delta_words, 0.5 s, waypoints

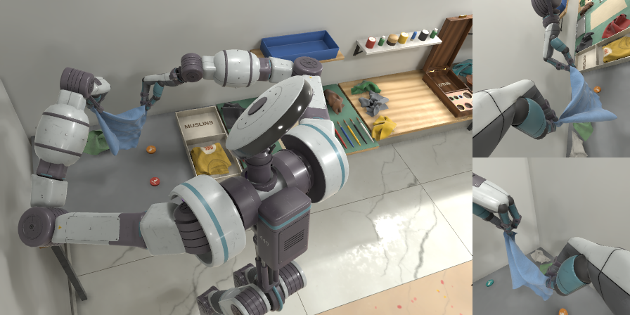R -236 1186 1162, -32 84 -44, -80 1 60, 0, tips 21 53 153, 30 64 156, 5 57 153. L -415 1112 1077, -39 91 13, -44 -6 -90, 0, tips 18 -50 153, 30 -61 154, 6 -58 153. Base. Camera 1531, 8 78 61, 99 -10 0

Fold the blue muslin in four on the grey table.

R left 3 down 3 near 15 tipaway 13 cw 6 tipright 11t504528487i498476490m502494497 L left 21 down 43 near 17 tipnear 1 ccw 15 tipright 13t507468485i498522490m501508495 B500500500
